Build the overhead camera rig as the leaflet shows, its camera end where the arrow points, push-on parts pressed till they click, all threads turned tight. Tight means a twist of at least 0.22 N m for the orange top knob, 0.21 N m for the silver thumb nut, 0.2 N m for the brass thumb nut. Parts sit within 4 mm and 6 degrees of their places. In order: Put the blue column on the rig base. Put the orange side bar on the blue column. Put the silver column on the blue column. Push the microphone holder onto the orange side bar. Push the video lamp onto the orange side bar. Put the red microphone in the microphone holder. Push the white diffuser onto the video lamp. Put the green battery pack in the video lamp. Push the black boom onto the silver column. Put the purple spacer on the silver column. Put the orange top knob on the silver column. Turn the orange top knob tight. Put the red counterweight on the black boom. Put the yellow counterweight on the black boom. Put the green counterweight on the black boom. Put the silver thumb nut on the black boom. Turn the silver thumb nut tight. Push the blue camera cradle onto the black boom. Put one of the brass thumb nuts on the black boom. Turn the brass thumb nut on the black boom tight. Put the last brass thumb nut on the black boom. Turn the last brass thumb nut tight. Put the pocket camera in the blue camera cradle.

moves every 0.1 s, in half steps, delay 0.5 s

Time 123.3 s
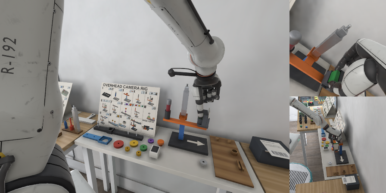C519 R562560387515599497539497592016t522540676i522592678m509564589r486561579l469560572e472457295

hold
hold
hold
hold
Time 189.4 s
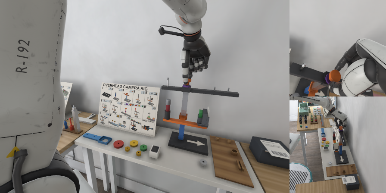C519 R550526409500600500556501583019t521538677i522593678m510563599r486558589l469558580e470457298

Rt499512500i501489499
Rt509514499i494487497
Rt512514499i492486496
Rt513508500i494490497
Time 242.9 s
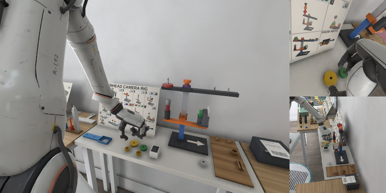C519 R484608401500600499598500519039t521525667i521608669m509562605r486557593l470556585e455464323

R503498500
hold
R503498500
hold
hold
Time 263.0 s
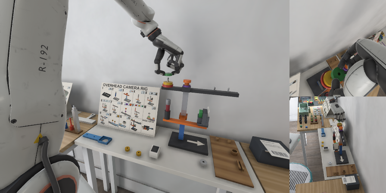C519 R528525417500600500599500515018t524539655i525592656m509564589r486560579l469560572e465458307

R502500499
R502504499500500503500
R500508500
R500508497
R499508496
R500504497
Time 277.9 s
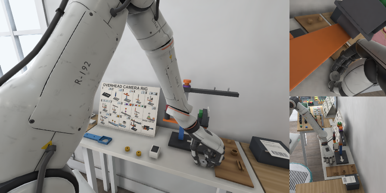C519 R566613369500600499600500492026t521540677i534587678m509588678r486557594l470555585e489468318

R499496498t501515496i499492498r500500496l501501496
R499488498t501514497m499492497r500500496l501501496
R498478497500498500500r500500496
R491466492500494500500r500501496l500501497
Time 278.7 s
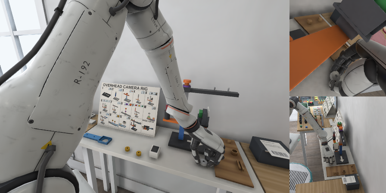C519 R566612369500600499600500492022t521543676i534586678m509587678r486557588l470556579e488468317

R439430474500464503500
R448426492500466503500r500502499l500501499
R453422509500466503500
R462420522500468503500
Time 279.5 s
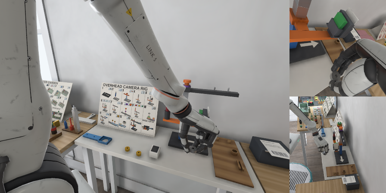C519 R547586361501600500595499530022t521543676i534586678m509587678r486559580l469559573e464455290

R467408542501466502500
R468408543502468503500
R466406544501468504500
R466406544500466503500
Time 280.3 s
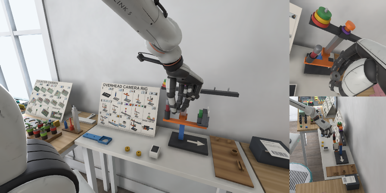C519 R532548377501600500571499570022t521543676i534586678m509587678r485561580l469559572e449455273

R486428572502474503500
R502448587501482502500
R518472595501490502500
R525494590
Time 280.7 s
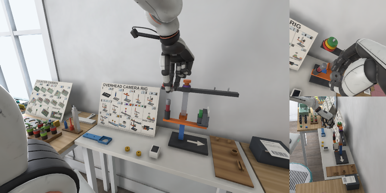C519 R524528387501600500552499586022t521543676i534586678m509587678r485561580l469559572e450455272

R524504573
R517512548
R510516523
R502514506
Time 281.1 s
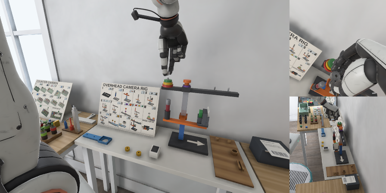C519 R522516400501600500538500593022t521543676i534586678m509587678r485561580l469559572e457454281

hold
hold
R500498497
hold
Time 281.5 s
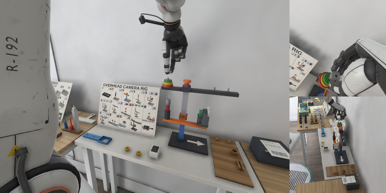C519 R527517417500600499536501593022t521543676i534586678m509587678r485561580l469559572e465456295

hold
hold
R502502499
R502506499501500502500
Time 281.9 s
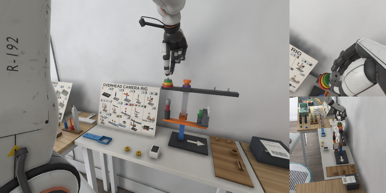C519 R527518417500600500536499593022t521543676i534586678m509587678r485561580l469559572e465456296

R502510499
R500508497
R500506497
R500504497
R500504497
R499504498
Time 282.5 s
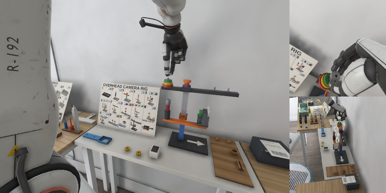C519 R527519417500600501536499593022t521543676i534586678m509587678r485561580l469559572e466456296

R499504498
R500504497
R500504497
R500504497
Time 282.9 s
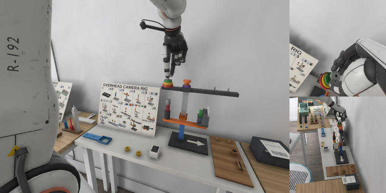C519 R528521417500600501536499593022t521543676i534586678m509587678r485561580l469559572e466456296

R500504497
R500498497
hold
hold
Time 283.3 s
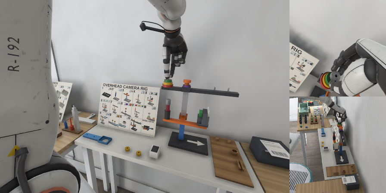C519 R527522418500600501536499593022t521543676i534586678m509587678r485561580l469559572e466456296

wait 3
Rt501514497r500500501l500500501
Rt500502499i501500499m499500499r500499502l500499502
Rt500495500i503504500m498504500r500499503l501499503
Rt498496500i504503500m499505500r500499503
Rt495497500i506499500m503505500r500500503l501500502
Rt491500500i506495500m507504500l500500502
Rt491501500i506493500m508503500r500500502
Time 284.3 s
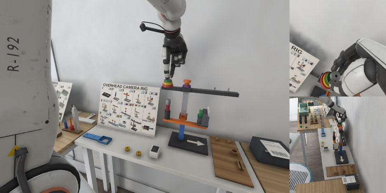C519 R527523418500600501536499593022t521543676i534586678m509587677r485561580l469559573e466456296

Rt495504500i502494500m506500500l501499502
Rt501510499i497493499m502494499r500499502
Rt505516497i493491498m499490498
Rt506517497i493492498m498489498l500500501
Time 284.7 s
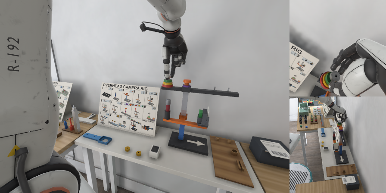C519 R528523418500600501536499593030t519539676i539588678m508592677r486560584l469558576e466456296

Rt509513498i495495499m498491498r500500501
Rt510513497i495496498m497491497
Rt510514497i495496498m495491497
Rt510514496i494496497m494490497
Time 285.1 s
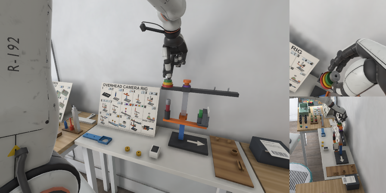C519 R528523418500600501536499593025t511541676i544581678m516594677r486560586l469558578e466456296

Rt510515495i493496497m494489497l501500501
Rt510516495i492496497m494489497
Rt509517495i492495497m495488497r500500501
Rt507517495i493494497m496489497
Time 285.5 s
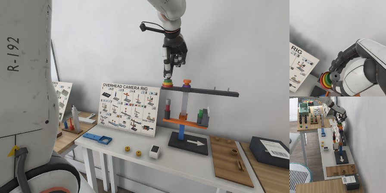C519 R528523418500600501536499593019t515544677i539581678m516588677r486559587l469557579e466456296

Rm499490497
Rt504499500i498503500m497501501
Rt503496500i501505500m496504501
Rt501496500i503504500m497505501
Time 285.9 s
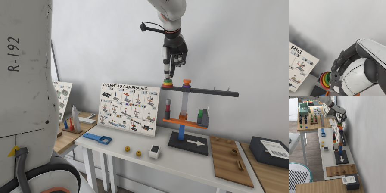C519 R528523417500600501536499593021t523543676i533587678m508585677r486559587l469557580e466456296

Rt494495500i508500500m502508500
Rt486497500i513494500m510509500
Rt481499500i514489500m515509500
Rt485502500i509490500m513505500
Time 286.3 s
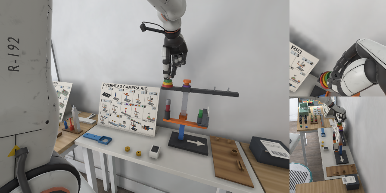C519 R528523417500600501536499593019t530544676i526589678m503580676r486559588l469557580e466456296

Rt494508499i501491499m507498499
Rt502515498i495491498m501492498
Rt506518497i493491498m498489498
Rt509514498i495495499m497490498
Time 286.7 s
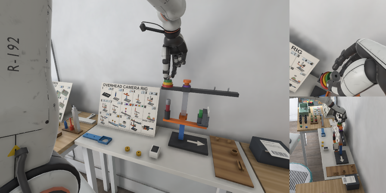C519 R527523418500600501536499593029t528539676i532592678m502587677r486559588l469557580e466456296

Rt509513497m497490497
Rt510513497i495496498m496490497
Rt510514496i494497498m495490497
Rt511515495i493497497m494489496
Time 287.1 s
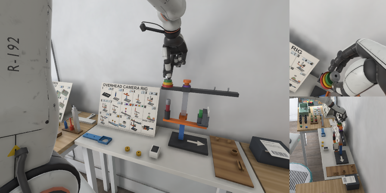C519 R527523418500600501536499593020t512544676i541579677m516591677r486559588l469557580e466456296

Rt511516495i493496497m494488497
Rt510517495i492495497m494487497
Rt508518495i493494497m495487497
Ri495493497
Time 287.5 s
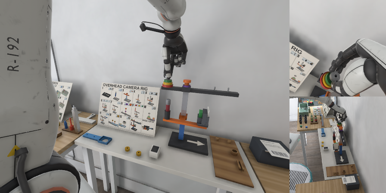C519 R528523418500600501536499593020t515544677i539581678m515589677r486559588l469557580e466456296

Rt503501500i498502500m497499501
Rt503498500i500504500m496503501
Rt502497500i501504500m496504501
Rt497496500i506501500m500506500
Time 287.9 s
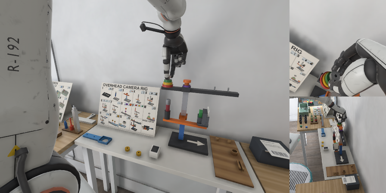C519 R528523417500600501536499593022t525543677i531587678m507584677r486559588l469557580e466456296

Rt488496500i511496500m508509500
Rt482498500i514491500m514510500
Rt483500500i512490500m515508500
Rt491505499i505491499m509501499
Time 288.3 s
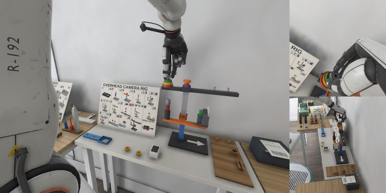C519 R528523417500600501536499593022t531543677i526591678m501581678r486559588l469557580e466456296

Rt499512498i498491498m503494498
Rt505518497i493490498m499489498
Rt508515498i494494499m498489498
Rt509514497
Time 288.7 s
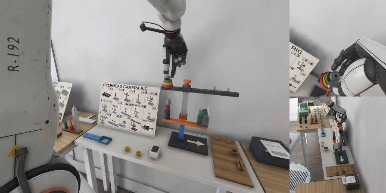C519 R527523418500600501536499593030t524539677i535590678m505589678r486559588l469557580e466456296

Rt510514497i495496498m496490497
Rt510515496i495496497m495490496
Rt510515496i493497497m493490497
Rt510516495i492496497m493489497
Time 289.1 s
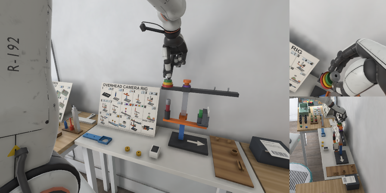C519 R527523418500600501536499593020t512544676i542579677m516591677r486559588l469557580e466456296

Rt510517495i492495497m494488497
Rt509518495i493493497m496488497
Ri494492497m497490497
Rt504501500i497500500m497499501
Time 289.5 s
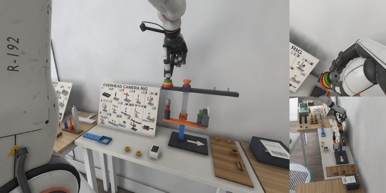C519 R528523418500600501536499593021t516543677i538582679m514588677r486559588l469557580e466456296

Rt503498500i499502500m496502501
Rt503496500i501504500m496504501
Rt500496499i504502499m498505500
Rt492496500i509499500m504508500
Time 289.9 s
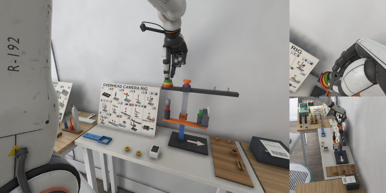C519 R528523417500600501536499593020t527543677i529589678m506582677r486559588l469557580e466456296

Rt484498500i514493500m511510500
Rt481500500i513489500m515509500
Rt487503500i508490500m512504500
Rt496509499i500491499m506497499
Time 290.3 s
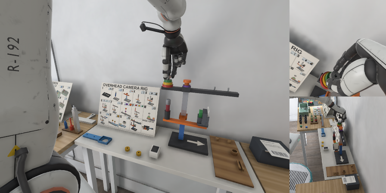C519 R528523418500600501536499593023t532542677i526592678m501582677r486559588l469557580e466456296

Rt503516498i495491498m500491498
Rt506518497i493491498m498489498
Rt509514497i495494498m498490497
Ri495495498m497491497
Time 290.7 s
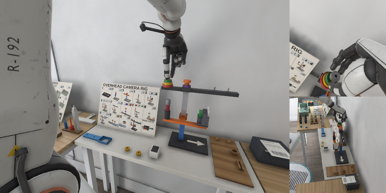C519 R527523418500600501536499593030t517539676i541587678m510592677r486559588l469557580e466456296

Rt510514496i494496497m496491497
Rt510514496i493496497m494490497
Rt511515495i492496497m493490497
Rt510516495i492495497m494489497
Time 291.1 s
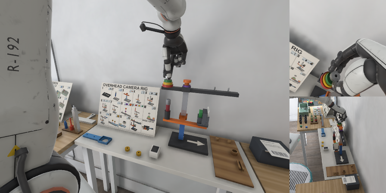C519 R527523418500600501536499593018t512545676i541579678m516589677r486559588l469557580e466456296

Rt509517495i492494497m495489497
Ri493493497m497489498
Rt505517496m498490498
Rt503500500i498502500m496500501
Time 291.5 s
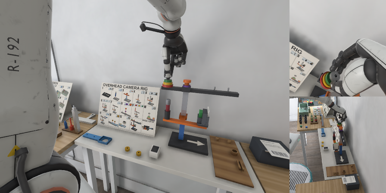C519 R528523417500600501536499593021t518544677i537584678m513587677r486559588l469557580e466456296

Rt503496500i501504500m496504501
Rt501496500i502504500m496505501
Rt495495500i507501500m501508501
Rt487496500i512495500m509509500
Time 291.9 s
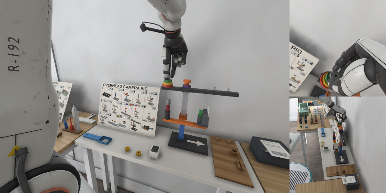C519 R528523417500600501536499593020t528544676i528589678m505581676r486559588l469557580e466456296

Rt482499500i514490500m515510500
Rt484502499i510489499m514506499
Rt492507499i503491499m508500499
Rt501513498i497491498m502493498
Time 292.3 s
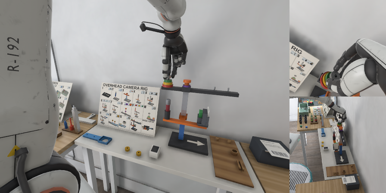C519 R527523418500600501536499593025t532542676i527592678m500583678r486559588l469557580e466456296

Rt505517497i494491498m498489498
Rt509514498i495494499m498489498
Ri495496499
Rt510513497i495497498m496490497
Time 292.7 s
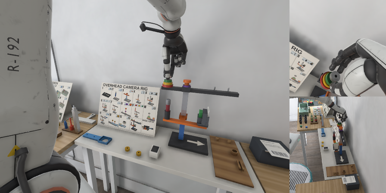C519 R527523418500600501536499593030t516539676i541586679m511593678r486559588l469557580e466456296

Rt510514496i494497497m494490496
Rt511515496i493497498m493489497
Rt511515496i492496498m494488497
Rt510516495i492496497m495487497
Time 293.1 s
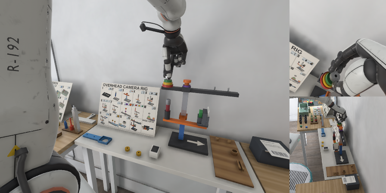C519 R527523418500600501536499593018t512545676i540579678m516589677r486559588l469557580e466456296

Rt508517495i493494497m496487497
Rt506518495i494493497m497488497
Rt504501500i497501500m496498500
Rt503498500i500504500m496502500
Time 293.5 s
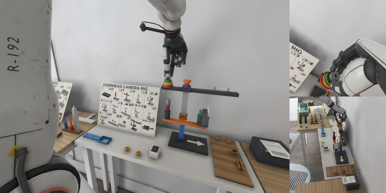C519 R528523417500600501536499593021t519544676i536584678m511588677r486559588l469557580e466456296

Rt502497500i501504500m496504501
R499500498t498496499i505502499m499505500
Rt490496500i510498500m506508500
Rt483498500i514492500m513510500
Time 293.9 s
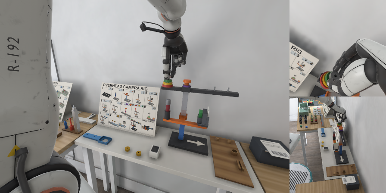C519 R528523417500600501536499593020t529543677i527589678m504581677r486559588l469557580e466456296

Rt482500500i513489500m515508500
Rt489504499i506490499m511503499
Rt498511499i499491499m504495499
Rt504517497i494491498m499490498
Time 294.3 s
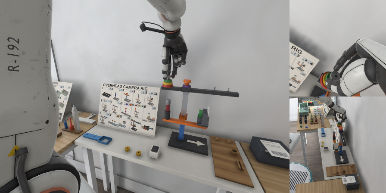C519 R527523418500600501536499593026t532541676i528593678m499584678r486559588l469557580e466456296

Rt505517497i494492498m498490498
Rt508514497i495495498m498490497
Rt510514497i495496498m497490497
Rt511514496i495497498m495490497
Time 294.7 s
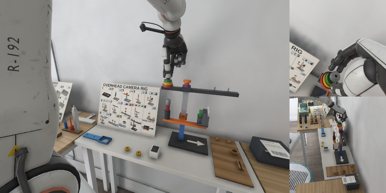C519 R527523418500600501536499593027t512540676i544582678m515594677r486559588l469557580e466456296

Rt511515496i494497498m493489497
Rt511516495i493496497m493489497
Rt510517495i492496497m494488497
Rt509518495i492494497m495488497
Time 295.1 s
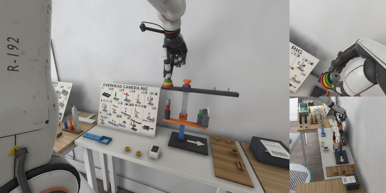C519 R527523418500600501536499593019t513544676i540579678m516590677r486559588l469557580e466456296

Ri493493497m497489497
Rt504518495m498491497
Rt503499500i499502500m496502501
Rt503496500i501504500m496504501
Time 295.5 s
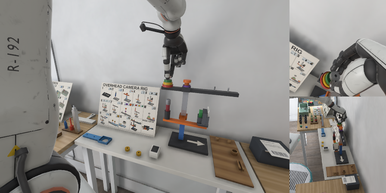C519 R528523418500600501536499593022t521543677i535585678m510586677r486559588l469557580e466456296

Rt501495500i503503500m497506501
Rt494495500i508499500m503508501
Rt485497500i513494500m510510500
Rt481500500i514490500m515509500
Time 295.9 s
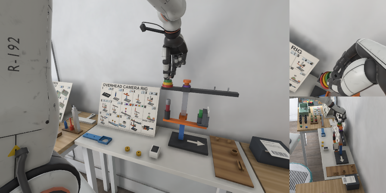C519 R528523418500600501536499593019t529544676i526590678m504580676r486559588l469557580e466456296

Rt486502500i509490500m513505500
Rt495508499i502491499m507498499
Rt502514498i495491498m501492498
Rt505518497i493491498m498489498
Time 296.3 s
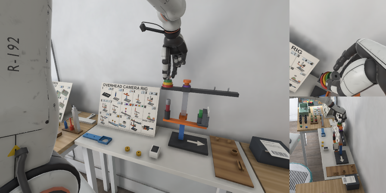C519 R527523418500600501536499593028t530540676i530593678m500585677r486559588l469557580e466456296

Rt508514498i495494499m497490498
Rt509513497i495495498
Rt510514497i495496498m496491497
Rt510515496i494496497m495491497
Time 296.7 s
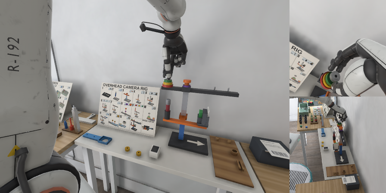C519 R527523418500600501536499593025t512541676i543581678m516593677r486559588l469557580e466456296

Rt510515495i493496497m494490497
Rt510516495i492496497m494489497
Rt509517495i492495497m495488497
Ri493494497m496489497
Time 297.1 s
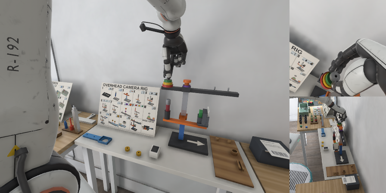C519 R527523418500600501536499593019t514544677i540580679m516589677r486559588l469557580e466456296

Rt505517495i495493497m497490497
Rt503500500i497502500m496499501
Rt503497500i500504500m496503501
Rt502496500i501504500m497504501
